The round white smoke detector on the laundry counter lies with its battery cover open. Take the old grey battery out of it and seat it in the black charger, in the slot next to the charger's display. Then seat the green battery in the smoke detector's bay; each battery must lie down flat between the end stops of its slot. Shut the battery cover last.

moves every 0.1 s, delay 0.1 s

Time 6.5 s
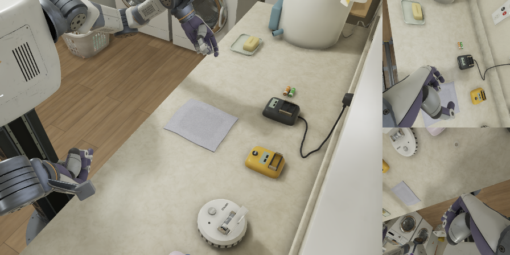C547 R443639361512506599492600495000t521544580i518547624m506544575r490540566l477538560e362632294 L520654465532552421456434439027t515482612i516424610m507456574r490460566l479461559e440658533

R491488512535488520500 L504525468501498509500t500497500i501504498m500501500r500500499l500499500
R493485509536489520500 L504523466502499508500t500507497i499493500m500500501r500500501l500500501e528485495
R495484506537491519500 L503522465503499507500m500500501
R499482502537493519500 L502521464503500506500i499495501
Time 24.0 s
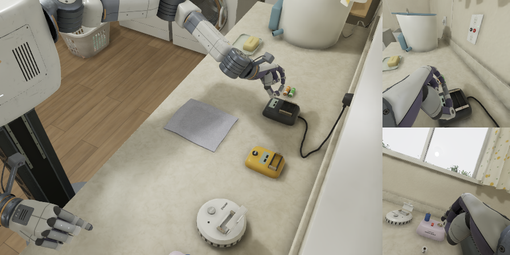C547 R446660326576565499558431457000t521544580i517548625m506544575r490540566l477538560e317657309 L580682456557579477449512414027t516481608i516422609m506455563r490457556l478458551e486628506

L514519490508499503500
L509516493
L505511498
L502507499500500500500
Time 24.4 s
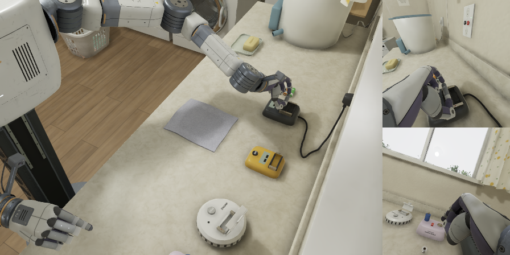C547 R446660326576565499558431457000t521544580i517548625m506544575r490540566l477538560e317657309 L584689454554582484450516415027t516481608i516422609m506455563r490457556l478458551e489632497

hold
hold
hold
L500503500501500500500
L499506499502501501500
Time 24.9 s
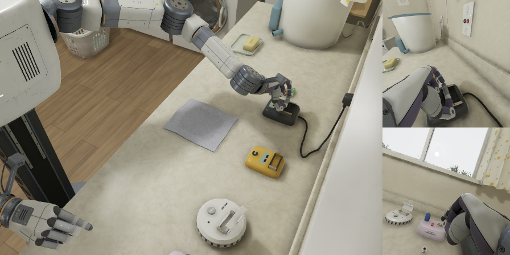C547 R446660326576565499558431457000t521544580i517548625m506544575r490540566l477538560e317657309 L584689454554582484450517415027t516481608i516422609m506455563r490457556l478458551e489633497

L499506498
L499504497
L499502498
L498501498
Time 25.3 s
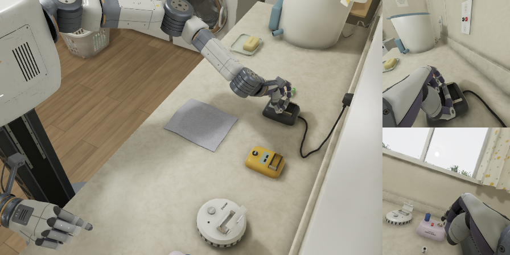C547 R446660326576565499558431457000t521544580i517548625m506544575r490540566l477538560e317657309 L584691453554583485449517416027t516481608i516422609m506455563r490457556l478458551e490634496

L499500499499500500500
L500501500497500502500
L501503501493500504500
L501505502490500506500
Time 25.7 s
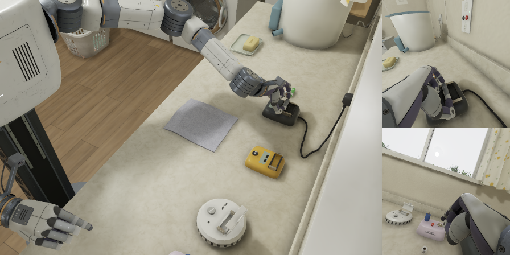C547 R446660326576565499558431457000t521544580i517548625m506544575r490540566l477538560e317657309 L584692453551584481449512415027t516481608i516422609m506455563r490457556l478458551e489633496

L500508502491500505500
L500512501494500503500
L500515500497500502500
L501516500
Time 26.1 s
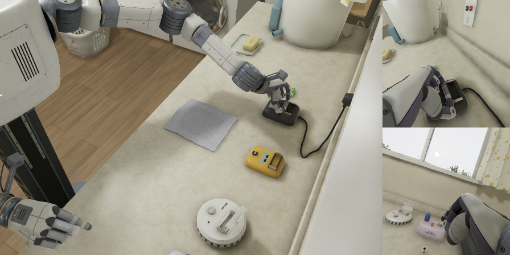C547 R445660326577564499558431457000t521544580i517548625m506544575r490540566l477538560e317657309 L584694453548584473448502414027t518481607i516422608m506455563r490457556l478458551e489634498

L501515500
L500514500
hold
L501514499
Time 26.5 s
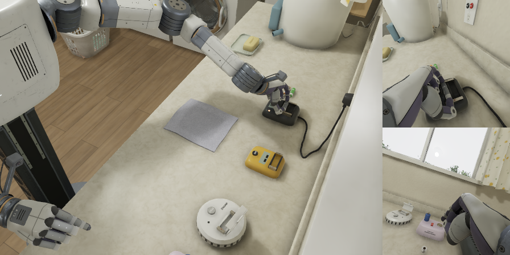C547 R445660326577564499558431457000t521544580i517548625m506544575r490540566l477538560e317657309 L584695453548583473448502414027t519481607i516422608m506455563r490457556l478458551e489634498

Lt500478492
hold
hold
L501506500t500489497i502513496e501497499
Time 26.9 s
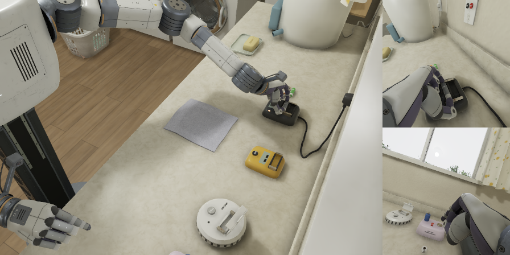C547 R445660326577564499558431457000t521544580i517548625m506544575r490540566l477538560e317657309 L584695453548583473448502415027t519481607i516422608m506455563r490457556l478458551e489634498

L501500500t499500500i500501500
L501498499t499502501i499498504
Lt499504503i499496507
Lt500504503
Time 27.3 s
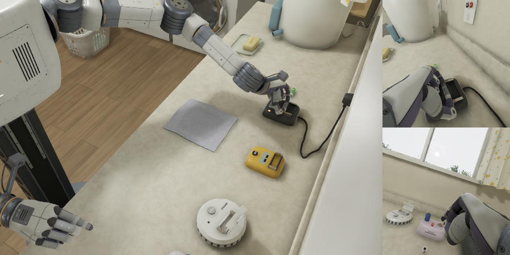C547 R446660326576565499558431457000t521544580i517548625m506544575r490540566l477538560e317657309 L584694453547584473448502414029t518483608i515422611m506455563r490457556l478458551e489633498

Li500495505
Li500495503
L502503501t500501501i500495503
L501501502i499494503
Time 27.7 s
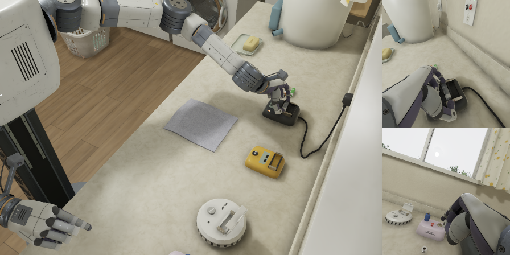C547 R445660326576564499558431457000t521544580i517548625m506544575r490540566l477538560e317657309 L584693452547584473448502414034t518486611i516420615m506455563r490457556l478458551e489633498

L501498502i499494503
L500491503i499494502
L500485505i499495501
L501482513498500498500t499502502i500501497m500501503r500501502l500501502
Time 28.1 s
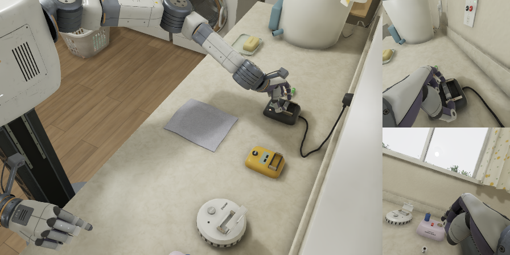C547 R446660326576565499558431457000t521544580i517548625m506544575r490540566l477538560e317657309 L584690454547584473448502414037t518486611i515414618m506455563r490457556l478458551e489631500

L502484522496501497500t498502502i500504496m500501506r500503504l500501503
L505489533494501495500t498502501r500502506l501502506
L507493541493501494500t498501500m500500506r500501504l500501504
L508498544494500494500m500500506l500500502
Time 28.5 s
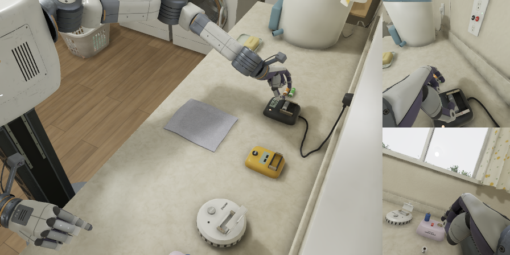C547 R446660326576565499558431457000t521544580i517548625m506544575r490540566l477538560e317657309 L586685465552579467448499415036t516488613i515418614m506456569r490460562l478460556e484628509

L507501543495500495500r500500502l500500502
L506503539497500496500m500500503
L505504536498500496500r500500502
L504504527498500497500r500500502l501500501
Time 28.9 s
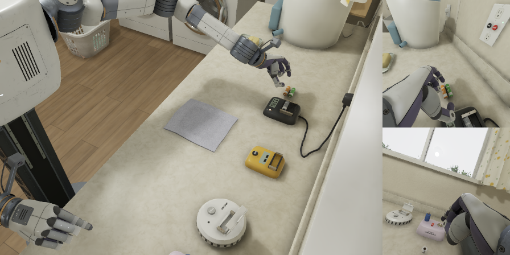C547 R446660326576565499558431457000t521544580i517548625m506544575r490540566l477538560e317657309 L589685481556574463447498415036t515488613i515418614m506456574r490460564l478460558e480626517

L503503519499500498500r500500502l501500501
L501501508
L500501503500500499500r500500501l500501501
hold
